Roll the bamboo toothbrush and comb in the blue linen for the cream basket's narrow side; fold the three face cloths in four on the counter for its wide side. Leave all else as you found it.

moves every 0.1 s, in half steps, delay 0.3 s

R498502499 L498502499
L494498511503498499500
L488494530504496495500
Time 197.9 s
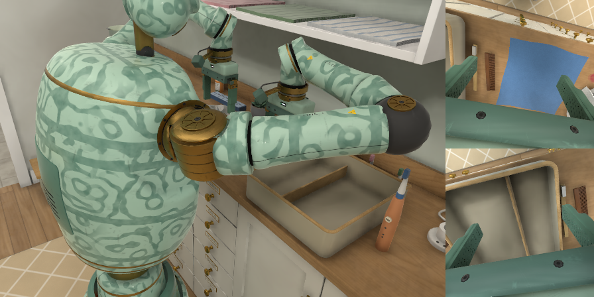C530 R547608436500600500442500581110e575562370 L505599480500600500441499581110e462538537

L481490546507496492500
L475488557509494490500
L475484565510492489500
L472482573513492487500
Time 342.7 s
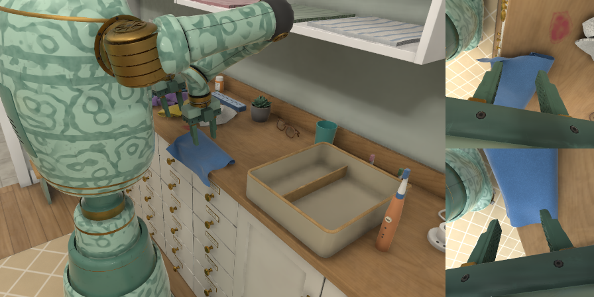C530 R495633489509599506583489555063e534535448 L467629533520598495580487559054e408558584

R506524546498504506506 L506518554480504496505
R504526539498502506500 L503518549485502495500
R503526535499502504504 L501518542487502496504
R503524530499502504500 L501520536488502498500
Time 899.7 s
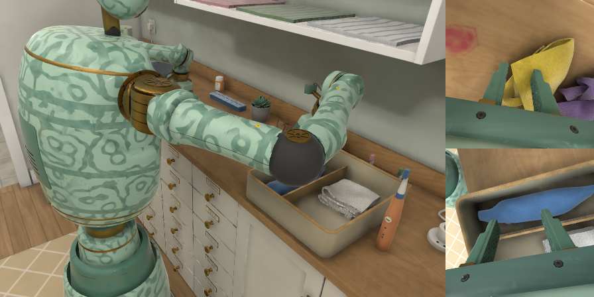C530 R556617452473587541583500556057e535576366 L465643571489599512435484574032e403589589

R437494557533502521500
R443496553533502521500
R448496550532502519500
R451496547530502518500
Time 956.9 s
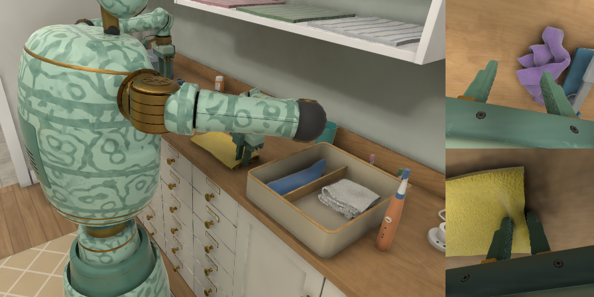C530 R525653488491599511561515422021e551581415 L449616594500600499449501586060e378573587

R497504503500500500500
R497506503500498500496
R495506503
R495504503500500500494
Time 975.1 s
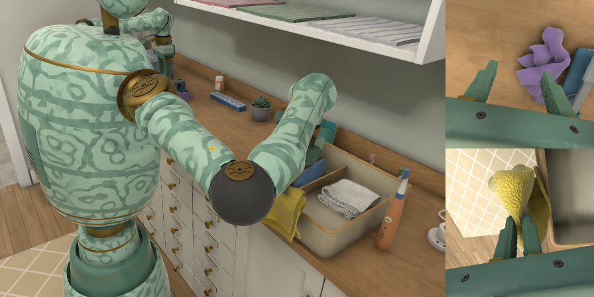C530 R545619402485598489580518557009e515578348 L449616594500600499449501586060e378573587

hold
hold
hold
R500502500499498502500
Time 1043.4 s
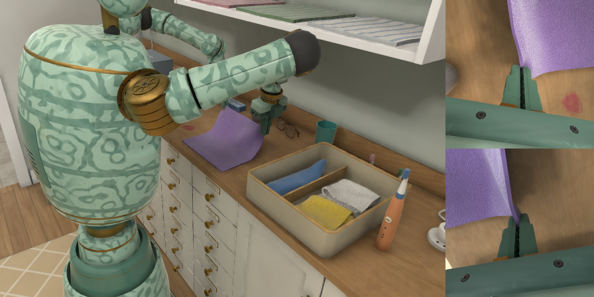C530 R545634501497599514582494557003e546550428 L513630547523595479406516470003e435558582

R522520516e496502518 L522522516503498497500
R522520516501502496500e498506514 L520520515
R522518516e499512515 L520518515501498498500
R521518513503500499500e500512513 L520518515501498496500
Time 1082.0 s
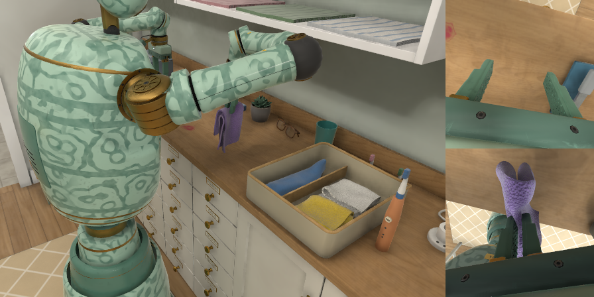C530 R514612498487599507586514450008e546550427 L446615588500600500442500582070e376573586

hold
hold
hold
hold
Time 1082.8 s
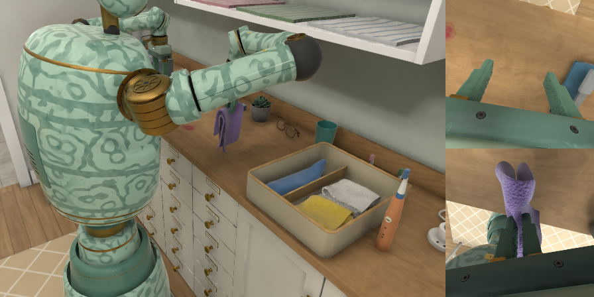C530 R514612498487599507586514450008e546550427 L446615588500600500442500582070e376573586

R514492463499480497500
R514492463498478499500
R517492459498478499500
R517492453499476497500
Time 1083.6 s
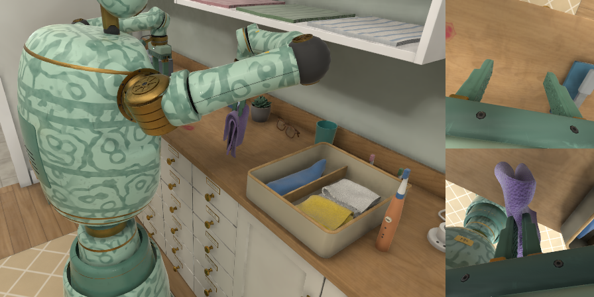C530 R520608483489599503596512476008e547548410 L446615588500600500442500582070e376573586

R521500427498472499500e485498428
R520502420498472499500e481504422
R519504414499474497500e475508416
R519504409499474497500
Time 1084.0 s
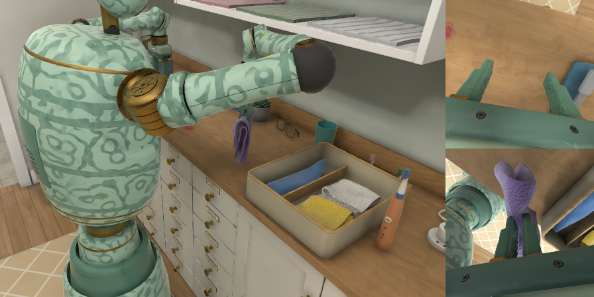C530 R524607471489599501599511494008e545548400 L446615588500600500442500582070e376573586

R516504406498472499500
R516504404498472499500
R519506403499474497500
R518506405498474499500
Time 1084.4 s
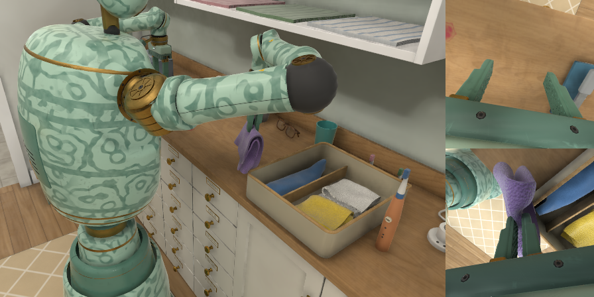C530 R529608450490600499598510517008e538553376 L446615588500600500442500582070e376573586

R519508409496476499500
R521510416496482501500
R520514420495490503500
R518518424496494505500
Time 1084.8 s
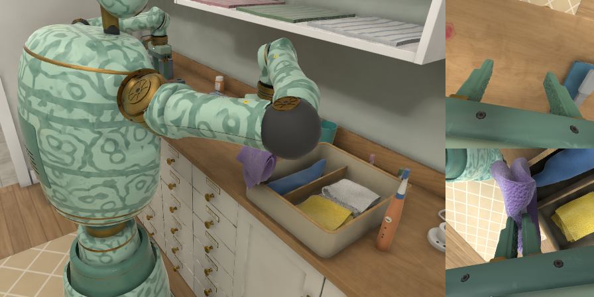C530 R533608430491600498593509536008e527566358 L446615588500600500442500582070e376573586

R516522430496494505500
R519524435494494504500
R521522442494496504500e471502480
R522520450e475492486
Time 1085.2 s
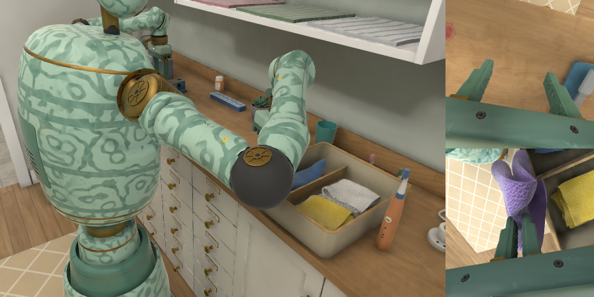C530 R537611413489599496590512542008e517580349 L446615588500600500442500582070e376573586

R523520455497498503500e481488488
R522520459496500505500
R521520462496502505500
R521520467497504503500e494488494
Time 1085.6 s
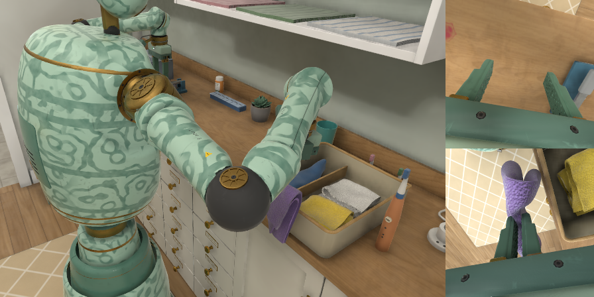C530 R541615401486599494588516544008e510580345 L446615588500600500442500582070e375573586

R518518470497504503500e497482495
R510512482497502503500
hold
hold
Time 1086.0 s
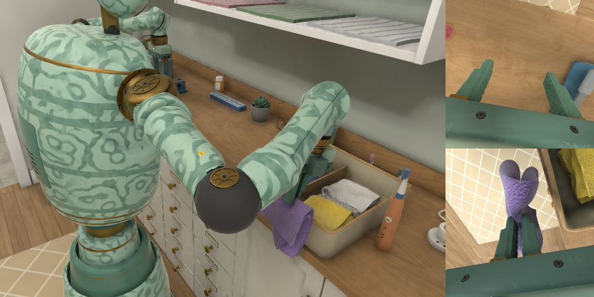C530 R545619393482598492588519543008e508579344 L446615588500600500442500582070e376573586

R500502500
hold
hold
hold
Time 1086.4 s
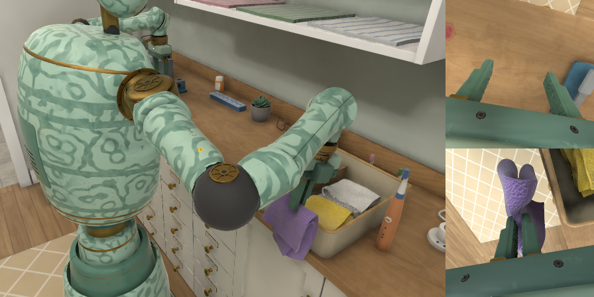C530 R547620391481598491589521541007e508578344 L446615588500600500442500582070e376573586

hold
hold
hold
hold
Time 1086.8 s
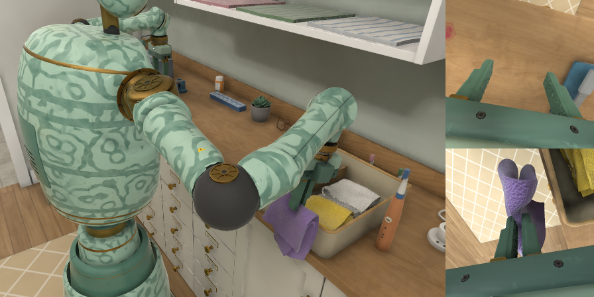C530 R547620391481598491589521541007e508578344 L446615588500600500442500582070e376573586

hold
hold
hold
hold
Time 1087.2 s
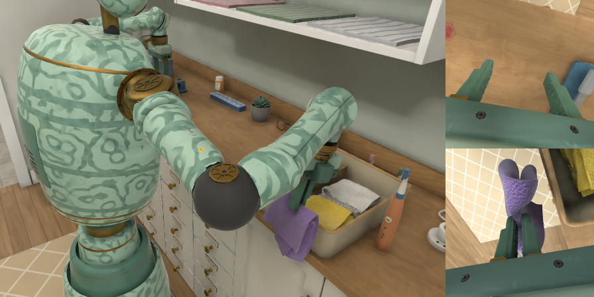C530 R547620391481598491589521541007e508578344 L446615588500600500442500582070e376573586

hold
hold
hold
hold
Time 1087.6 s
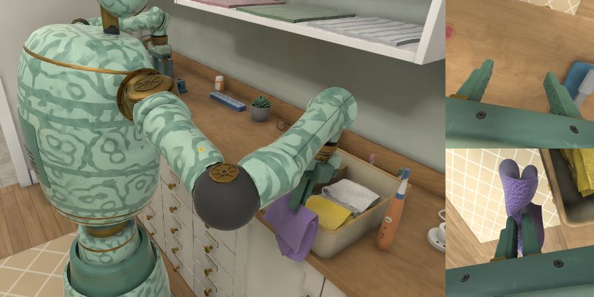C530 R547620391481598491589521541007e508578344 L446615588500600500442500582070e376573586

hold
hold
hold
hold
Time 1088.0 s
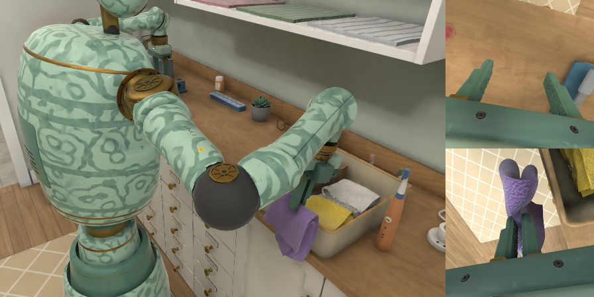C530 R547620391481598491589521541007e508578344 L446615588500600500442500582070e376573586

hold
hold
hold
hold
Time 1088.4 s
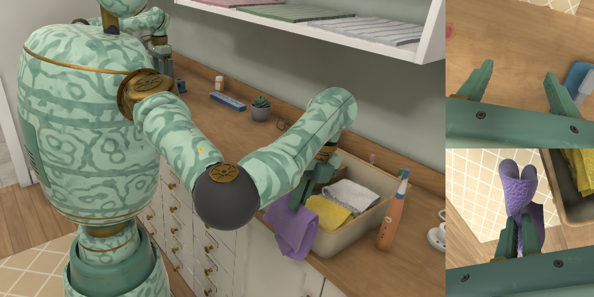C530 R547620391481598491589521541007e508578344 L446615588500600500442500582070e376573586

hold
R504504506499500502500
R509504511499502502500
R510506514499504502500
R510506514500504500500
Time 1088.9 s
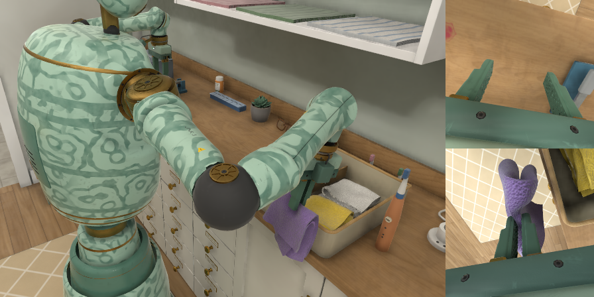C530 R547620391481598491589521541007e509578344 L446615588500600500442500582070e376573586

R510506516
R507506517
R506506521499500502500
R502504526499498502500
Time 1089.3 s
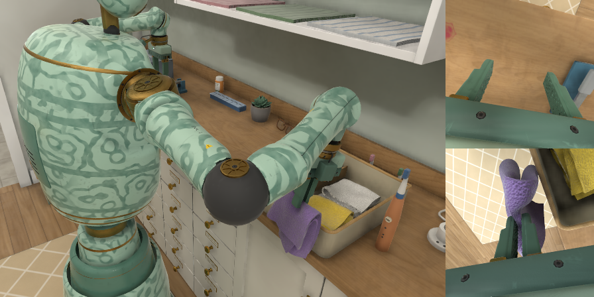C530 R550621394481598491590521539007e512577346 L446615588500600500442500582070e376573586

R499506529499496502500
R498506531499496504500
R502506534499494504500
R505506537499490502500
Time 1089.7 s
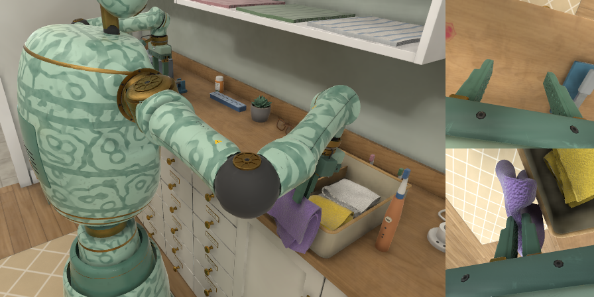C530 R550622400480598491589522540007e517576349 L446615588500600500442500582070e376573586

R508508534499490502500
R512508529499490504500
R518510523499490502500
R523514520499490502500
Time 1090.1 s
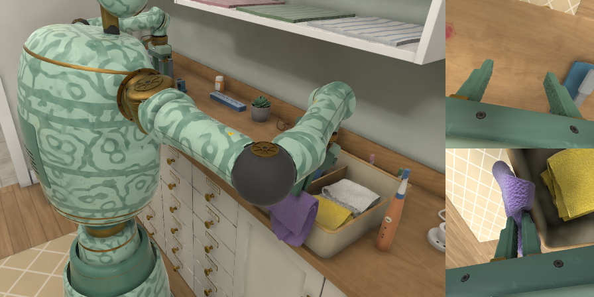C530 R551622407479597489586524545007e521574352 L446615588500600500442500582070e376573586

R524516518499490502500
R524516516499492502500
R522516516500494500500
R519514512502494501500
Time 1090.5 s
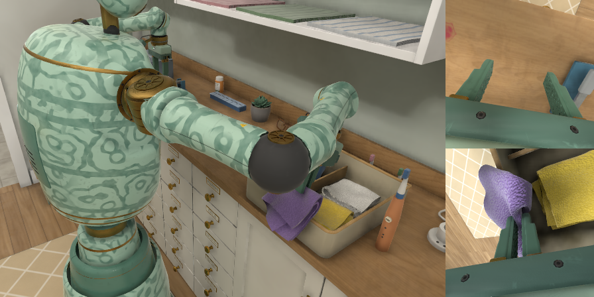C530 R556625412478596486582526551007e529572359 L446615588500600500442500582070e376573586

R518514510
R517514507501496498500
R517514507
R515514505
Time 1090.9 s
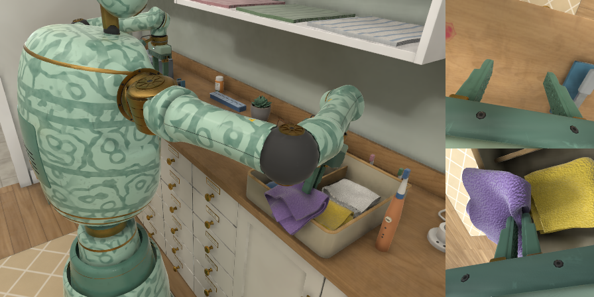C530 R560627415477596486580527554007e532572362 L446615588500600500442500582070e376573586

R513512504500496500500
R511510504
hold
hold
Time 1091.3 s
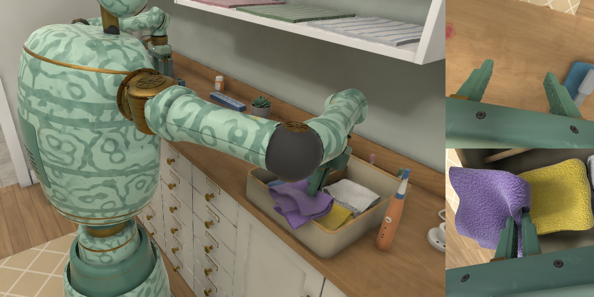C530 R564630416478596485580526555007e534572365 L446615588500600500442500582070e376573586

hold
hold
hold
R502508501
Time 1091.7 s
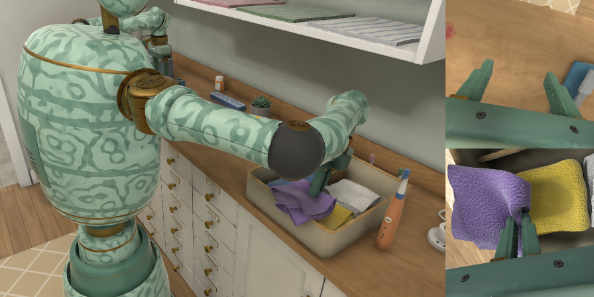C530 R565631416479596485579526556007e535572366 L446615588500600500442500582070e376573586

R506512502
R508516502
R510518503
R512520502
R514522502
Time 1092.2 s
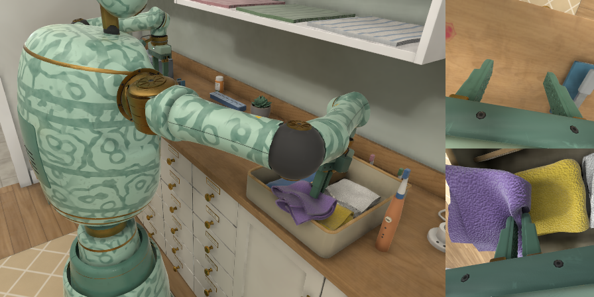C530 R566632417479596485579526555007e535572366 L446615588500600500442500582070e376573586

R512522502e506494508
R510518501
R508514501
R506512500
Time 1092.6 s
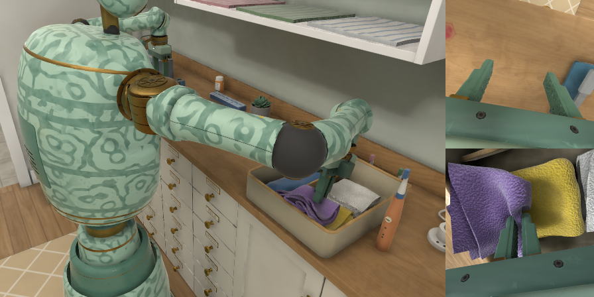C530 R569637417478596485579526556007e537572369 L446615588500600500442500582070e376573586

R504508499
hold
hold
R504502501500496500500
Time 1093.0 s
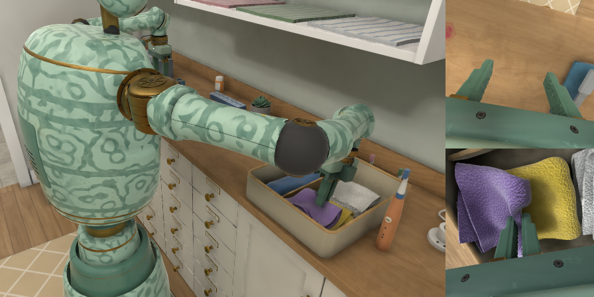C530 R570639417479597485579526556007e538572370 L446615588500600500442500582070e376573586

R510504501500494500500
R516504503500492500500
R518504504500490500500
R520504504500490500500
R521506507500488500500
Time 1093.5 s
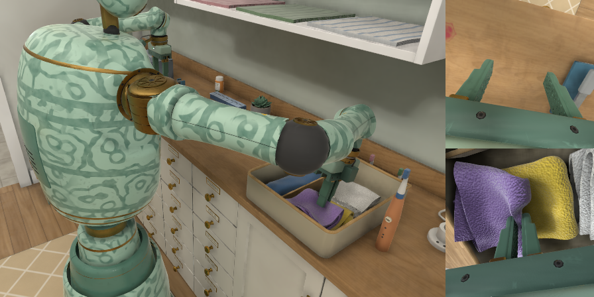C530 R572640417479596484577526558007e539572372 L446615588500600500442500582070e376573586

R522508509500488500500
R522508509501490498500
R520506509501492498500
R516504509500492500500
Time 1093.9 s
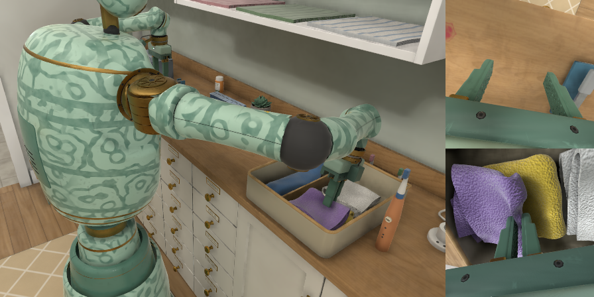C530 R577640419480596482573527563007e541572376 L446615588500600500442500582070e376573586

R512506508500492500500
R511506506
hold
R502502501502498501500
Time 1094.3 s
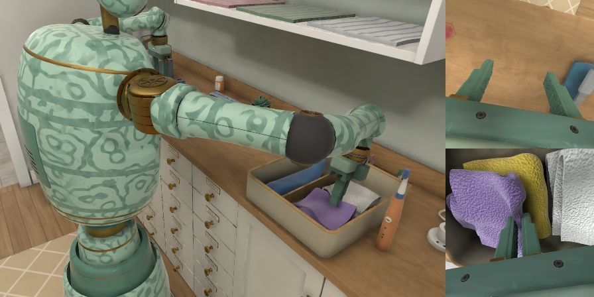C530 R581641421481596481569527567007e543572380 L446615588500600500442500582070e376573586

hold
hold
R495492496500500500524
R492484493500500500527
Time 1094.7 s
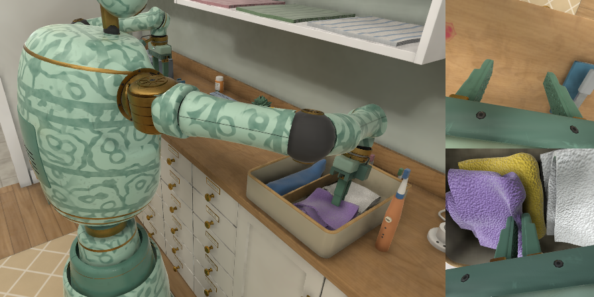C530 R582642421481597482568526568007e544573380 L446615588500600500442500582070e376573586

R496478494
R500474500
R501472503
R503472503500500500504
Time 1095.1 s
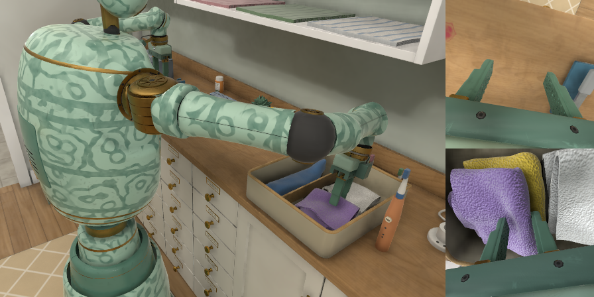C530 R581639420481597482568526568034e543571379 L446615588500600500442500582070e376573586

R505472504
R506472506500500500506
R498472499501502496500
R487468489504506495509
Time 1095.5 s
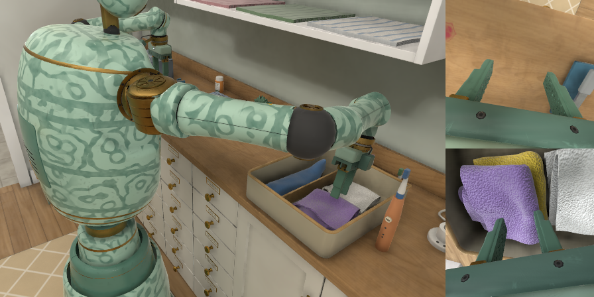C530 R582633421481597482568526568038e543569379 L446615588500600500442500582070e376573586

R477466480506508494500
R472464476509508492508
R466466470509508492500
R460468462507510492509
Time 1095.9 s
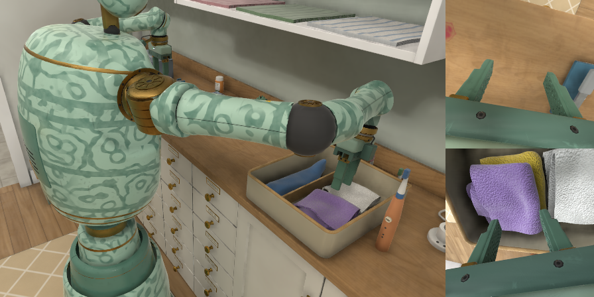C530 R581625420484597484571523567053e540567374 L446615588500600500442500582070e376573586

R453470451507510492500
R448474445507508492509
R447478443507508492500
R450484446507506492506
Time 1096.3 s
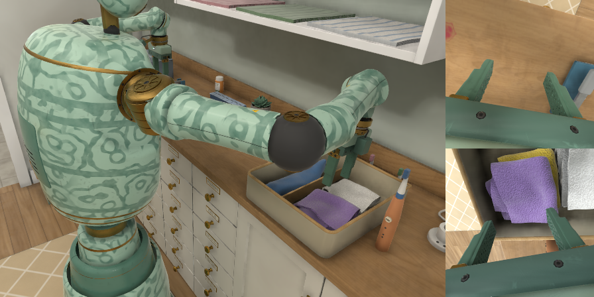C530 R573617413490599491576513563070e530569361 L446615588500600500442500582070e376573586

R457490452504504493500
R463494459504504495505
R469496465503504497500
R474498471503504497500
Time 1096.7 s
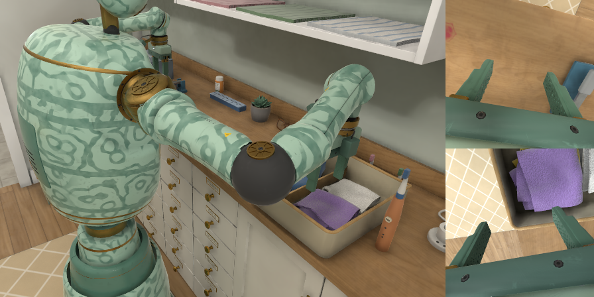C530 R562612401497600498580504560085e516576348 L446615588500600500442500582070e376573586

R485500482
hold
hold
hold
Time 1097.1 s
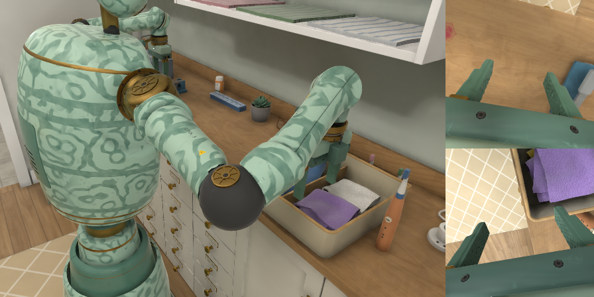C530 R556611395500600500582500558090e509579344 L446615588500600500442500582070e376573586

hold
hold
R500502500
hold
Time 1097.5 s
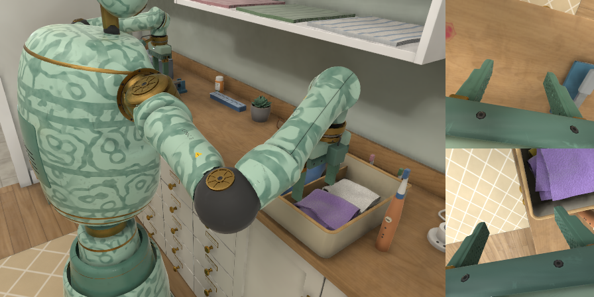C530 R556611394500600500582500557090e508580344 L446615588500600500442500582070e376573586

hold
hold
hold
hold
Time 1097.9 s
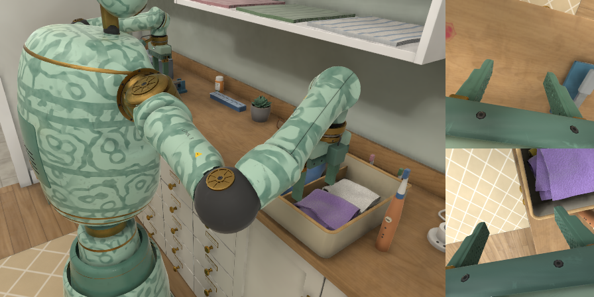C530 R556611394500600500582500557090e508580344 L446615588500600500442500582070e376573586

hold
hold
hold
hold
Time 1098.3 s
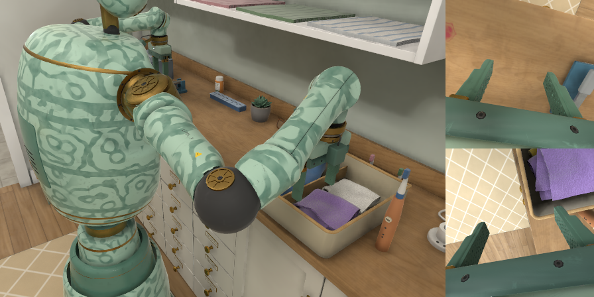C530 R556611394500600500582500557090e508580344 L446615588500600500442500582070e376573586

done
